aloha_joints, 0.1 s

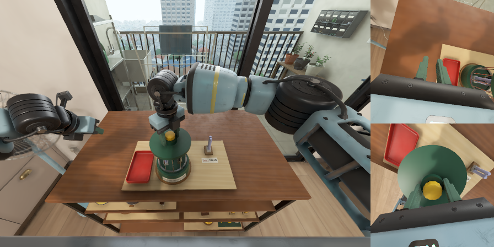R joints 109 2 -94 78 -82 88 -148, 456 58 219, -1 0 -100, 70 -72 0, 51. L joints 98 73 -83 126 -118 73 -123, 473 337 237, 57 1 -82, 0 -100 -1, 20. Torso joints 497. Base. Camera 125 0 589, 75 0 -67, 0 -100 0
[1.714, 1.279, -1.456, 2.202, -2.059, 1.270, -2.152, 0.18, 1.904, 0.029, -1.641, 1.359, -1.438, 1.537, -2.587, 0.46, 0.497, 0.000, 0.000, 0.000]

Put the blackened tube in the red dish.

[1.714, 1.279, -1.456, 2.203, -2.060, 1.270, -2.151, 0.18, 1.957, 0.026, -1.599, 1.342, -1.397, 1.591, -2.596, 0.38, 0.498, 0.000, 0.000, 0.000]
